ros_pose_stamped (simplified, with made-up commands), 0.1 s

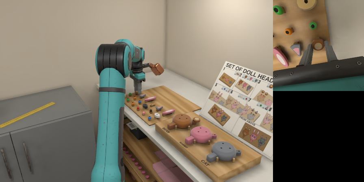R 425 715 33, 0 0 -100, -17 98 0, 33. Base. Camera -10 -617 666, 28 87 -41, 95 -32 -3
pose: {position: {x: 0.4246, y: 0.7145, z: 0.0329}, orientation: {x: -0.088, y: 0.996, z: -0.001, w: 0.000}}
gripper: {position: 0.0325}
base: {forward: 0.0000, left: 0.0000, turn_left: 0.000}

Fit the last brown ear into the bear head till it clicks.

pose: {position: {x: 0.4249, y: 0.7141, z: 0.0413}, orientation: {x: -0.088, y: 0.996, z: -0.002, w: -0.001}}
gripper: {position: 0.0261}
base: {forward: 0.0002, left: 0.0002, turn_left: 0.000}
